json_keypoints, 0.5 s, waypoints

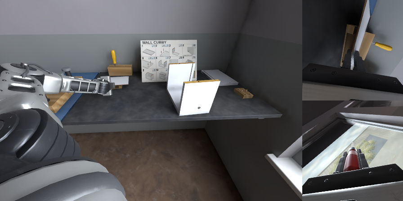R 281 -456 940, -4 -71 70, -45 -61 -65, 27. L 407 761 838, 55 73 -41, 24 33 91, 9. Base. Head 46 35. Camera 101 62 1215, 57 58 -58, 71 -70 0
{"right": {"points": [285.9, -370.6, 856.4, 291.9, -441.9, 955.4, 270.7, -470.5, 925.1]}, "left": {"points": [340.9, 673.5, 887.5, 410.5, 765.7, 851.7, 403.4, 756.0, 824.9]}, "base": [0.0, 0.0, 0.000], "head": [0.795, 0.616]}

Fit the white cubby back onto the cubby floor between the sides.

{"right": {"points": [286.6, -369.8, 856.3, 290.5, -444.0, 952.3, 273.7, -466.5, 928.5]}, "left": {"points": [341.6, 675.5, 908.1, 409.6, 765.7, 866.5, 404.6, 758.9, 848.4]}, "base": [0.1, 0.1, 0.000], "head": [0.794, 0.616]}
